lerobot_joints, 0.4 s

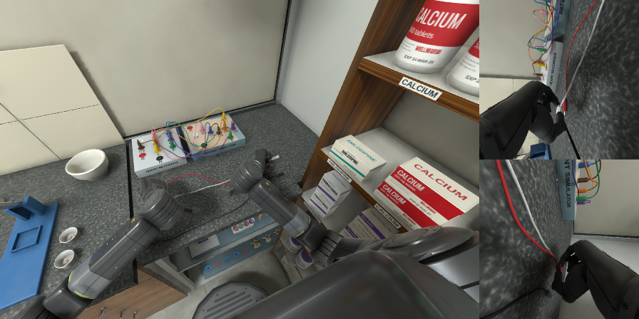R joints 13 16 -26 109 -37 -92 7, 450 -304 22, 0 -75 -66, 100 -6 7, 2, tips 18 35 106, 18 59 108, 6 45 63, -10 42 56, -22 41 51. L joints 34 22 -60 112 -15 -99 25, 456 132 33, 24 58 -77, -95 29 -8, 2, tips 18 -34 106, 19 -58 108, 6 -45 63, -11 -43 56, -22 -42 51. Torso joints 381. Base. Camera 65 -30 572, 62 -25 -74, -37 -93 0
{"right_j1.pos": 12.8, "right_j2.pos": 16.4, "right_j3.pos": -26.0, "right_j4.pos": 109.5, "right_j5.pos": -37.0, "right_j6.pos": -91.6, "right_j7.pos": 6.5, "right_grip.pos": 2, "right_thumb_x.pos": 17.6, "right_thumb_y.pos": 35.1, "right_thumb_z.pos": 105.6, "right_index_x.pos": 18.3, "right_index_y.pos": 58.8, "right_index_z.pos": 107.8, "right_middle_x.pos": 6.3, "right_middle_y.pos": 44.7, "right_middle_z.pos": 63.3, "right_ring_x.pos": -10.4, "right_ring_y.pos": 41.9, "right_ring_z.pos": 56.5, "right_little_x.pos": -21.8, "right_little_y.pos": 41.4, "right_little_z.pos": 51.2, "left_j1.pos": 33.8, "left_j2.pos": 21.7, "left_j3.pos": -60.3, "left_j4.pos": 112.2, "left_j5.pos": -14.7, "left_j6.pos": -99.3, "left_j7.pos": 25.5, "left_grip.pos": 2, "left_thumb_x.pos": 17.5, "left_thumb_y.pos": -33.9, "left_thumb_z.pos": 106.2, "left_index_x.pos": 18.5, "left_index_y.pos": -57.5, "left_index_z.pos": 107.9, "left_middle_x.pos": 6.5, "left_middle_y.pos": -45.0, "left_middle_z.pos": 63.2, "left_ring_x.pos": -10.5, "left_ring_y.pos": -43.1, "left_ring_z.pos": 56.2, "left_little_x.pos": -22.1, "left_little_y.pos": -42.1, "left_little_z.pos": 51.1, "t1.pos": 380.7, "forward.pos": 0.0, "left.pos": 0.0, "turn_left.pos": 0.0}

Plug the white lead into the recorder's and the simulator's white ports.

{"right_j1.pos": 11.0, "right_j2.pos": 16.2, "right_j3.pos": -26.6, "right_j4.pos": 107.8, "right_j5.pos": -38.3, "right_j6.pos": -89.8, "right_j7.pos": 9.0, "right_grip.pos": 0, "right_thumb_x.pos": 18.4, "right_thumb_y.pos": 43.7, "right_thumb_z.pos": 101.3, "right_index_x.pos": 20.3, "right_index_y.pos": 50.7, "right_index_z.pos": 103.1, "right_middle_x.pos": 6.3, "right_middle_y.pos": 44.8, "right_middle_z.pos": 63.2, "right_ring_x.pos": -10.2, "right_ring_y.pos": 41.8, "right_ring_z.pos": 56.6, "right_little_x.pos": -21.3, "right_little_y.pos": 41.1, "right_little_z.pos": 51.7, "left_j1.pos": 34.3, "left_j2.pos": 30.6, "left_j3.pos": -61.6, "left_j4.pos": 114.3, "left_j5.pos": -14.6, "left_j6.pos": -93.7, "left_j7.pos": 22.6, "left_grip.pos": 0, "left_thumb_x.pos": 18.6, "left_thumb_y.pos": -38.3, "left_thumb_z.pos": 103.8, "left_index_x.pos": 19.3, "left_index_y.pos": -52.8, "left_index_z.pos": 105.9, "left_middle_x.pos": 6.5, "left_middle_y.pos": -44.5, "left_middle_z.pos": 63.5, "left_ring_x.pos": -10.3, "left_ring_y.pos": -42.7, "left_ring_z.pos": 56.4, "left_little_x.pos": -21.7, "left_little_y.pos": -42.0, "left_little_z.pos": 51.0, "t1.pos": 380.5, "forward.pos": 0.0, "left.pos": 0.0, "turn_left.pos": 0.0}
